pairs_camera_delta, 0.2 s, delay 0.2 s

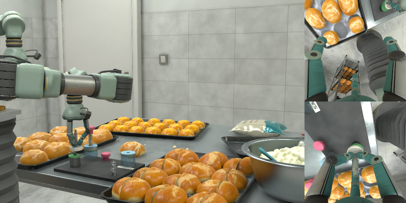R -290 154 1483, 1 99 13, -98 3 -21, 7, tips 0 -12 146, 10 6 147, -10 6 146. L -522 -58 1498, 1 99 13, 92 5 -38, 142, tips 0 82 147, 71 -41 147, -71 -41 147. Camera 456, -1 -99 -13

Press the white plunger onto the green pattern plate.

R: position x=-5 y=+5 z=+1 rotation rx=+0.0 ry=+0.0 rz=+0.2 grip=-7 thumb thumb_x=+0 thumb_y=+6 thumb_z=-3 index index_x=-9 index_y=-5 index_z=-5 middle middle_x=+8 middle_y=-4 middle_z=-5 | L: position x=+1 y=+0 z=+0 rotation rx=+0.0 ry=+0.0 rz=+0.1
